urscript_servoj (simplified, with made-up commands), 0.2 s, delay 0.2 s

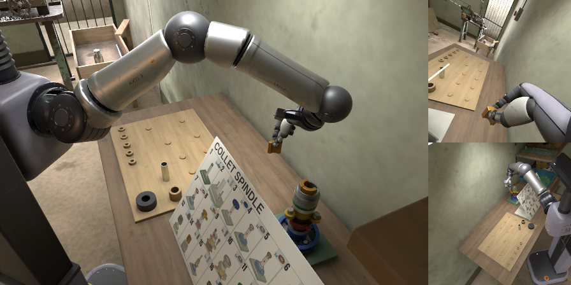R joints 148 42 -68 69 48 -92 -105, 289 -533 263, -14 31 -94, 92 40 0, 0, tips 12 30 105, 13 46 106, 6 37 55, -8 35 49. Torso joints 845. Base. Camera -314 -621 730, 72 30 -62, 38 -93 -1
servoj([2.5895, 0.7355, -1.1832, 1.2048, 0.8438, -1.5994, -1.8337])
rq_move(255)
set_thumb([0.012, 0.030, 0.105])
set_index([0.013, 0.046, 0.106])
set_middle([0.006, 0.037, 0.055])
set_ring([-0.008, 0.035, 0.049])
set_torso([0.845])
set_base([0.000, 0.000, 0.0000])

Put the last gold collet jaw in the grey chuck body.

servoj([2.6779, 0.7328, -1.4166, 1.2860, 1.0830, -1.4204, -1.5750])
set_thumb([0.013, 0.041, 0.102])
set_index([0.015, 0.035, 0.102])
